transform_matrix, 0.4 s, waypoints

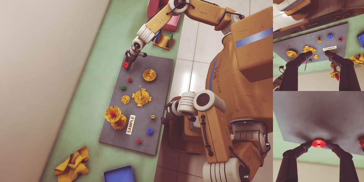R 590 -197 858, 42 5 -91, -12 99 0, 38, tips 0 -27 146, 0 28 147. L 345 160 1045, 28 -11 -95, 36 93 0, 34, tips 0 26 146, 0 -24 147. Base. Camera 393 382 1853, 11 -37 -92, -99 -9 -8
right matrix: -0.898 -0.124 0.422 0.590 -0.113 0.992 0.053 -0.197 -0.425 0.000 -0.905 0.858; gripper: 0.038; thumb: 0.000 -0.027 0.146; index: 0.000 0.028 0.147
left matrix: -0.890 0.361 0.280 0.345 0.344 0.933 -0.110 0.160 -0.301 -0.002 -0.954 1.045; gripper: 0.034; thumb: 0.000 0.026 0.146; index: 0.000 -0.024 0.147
base: 0.000 0.000 0.000

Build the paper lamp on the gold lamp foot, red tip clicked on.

right matrix: -0.898 -0.124 0.422 0.590 -0.113 0.992 0.051 -0.198 -0.425 -0.002 -0.905 0.862; gripper: 0.020; thumb: 0.000 -0.017 0.144; index: 0.000 0.015 0.144
left gripper: 0.033; thumb: 0.000 0.025 0.146; index: 0.000 -0.025 0.147
